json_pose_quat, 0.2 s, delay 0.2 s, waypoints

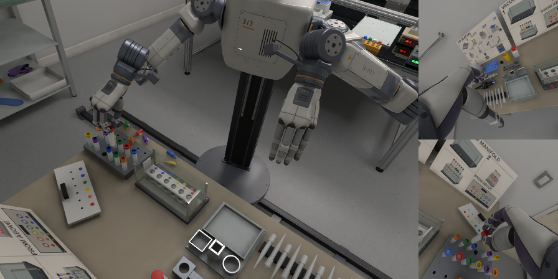R 589 -305 989, 14 -3 -99, 96 -25 14, 7, tips 15 37 124, 23 60 125, 6 57 125, -10 43 56, -22 42 51. L 565 174 1131, 0 0 -100, -100 0 0, 96, tips 15 12 123, 21 -106 124, 4 -106 125, -13 -107 122, -28 -104 102. Camera 1085 157 1593, -68 -20 -71, -37 92 9
{"right": {"position": [0.589, -0.305, 0.989], "rotation": [0.054, 0.788, 0.611, 0.046], "gripper": 0.007, "thumb": [0.015, 0.037, 0.124], "index": [0.023, 0.060, 0.125], "middle": [0.006, 0.057, 0.125], "ring": [-0.010, 0.043, 0.056], "little": [-0.022, 0.042, 0.051]}, "left": {"position": [0.565, 0.174, 1.131], "rotation": [0.000, -0.707, 0.707, -0.001], "gripper": 0.096, "thumb": [0.015, 0.012, 0.123], "index": [0.021, -0.106, 0.124], "middle": [0.004, -0.106, 0.125], "ring": [-0.013, -0.107, 0.122], "little": [-0.028, -0.104, 0.102]}}

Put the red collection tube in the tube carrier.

{"right": {"position": [0.613, -0.158, 1.012], "rotation": [0.055, 0.874, 0.480, 0.042], "gripper": 0.000, "thumb": [0.016, 0.049, 0.120], "index": [0.022, 0.055, 0.123], "middle": [0.006, 0.052, 0.123], "little": [-0.021, 0.040, 0.052]}}
